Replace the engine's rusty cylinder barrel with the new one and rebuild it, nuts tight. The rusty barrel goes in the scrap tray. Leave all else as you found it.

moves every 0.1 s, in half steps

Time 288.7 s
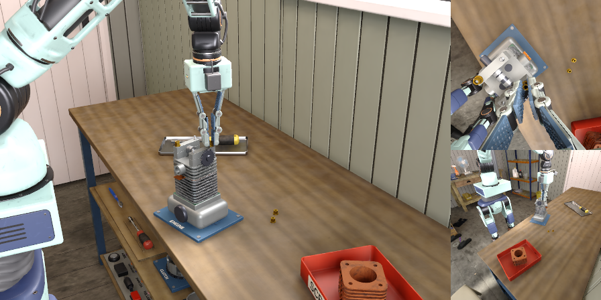C524 R487615523500600500598500518009e471500449

R500502497499608501500e474476524
R500502497499606501500
R500502497499606501500
R499502499497606500500e474484524
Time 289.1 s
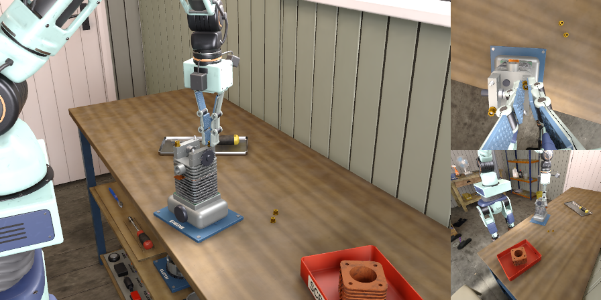C524 R487615523500600501581500441009e465495454

R499502499497606500500
R499502499499606501500
R499502499499608501500
R499502499499606501500
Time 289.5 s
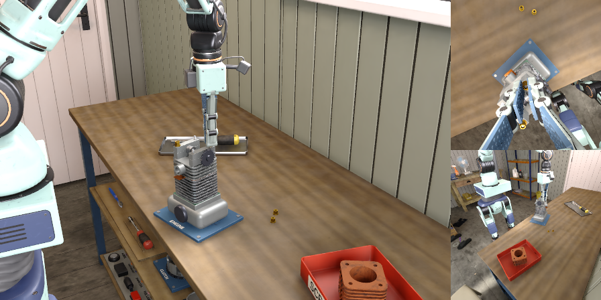C524 R487615523500600500514500401009e459491459

R499502499499606501500e478490523
R499502499499606501500
R499502499499608501500
R499502499497608500500
